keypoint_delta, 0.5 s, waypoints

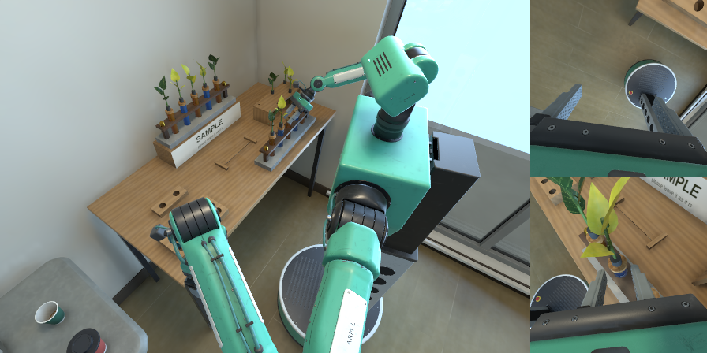R 111 814 1099, -64 71 -31, -44 -1 90, 38. L -123 629 266, 0 100 0, 35 0 94, 110. Base. Camera 1852, 0 75 66, 100 0 0

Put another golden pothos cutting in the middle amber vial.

R570506635456500573511500585 L500500500500500500500500500 B500500500
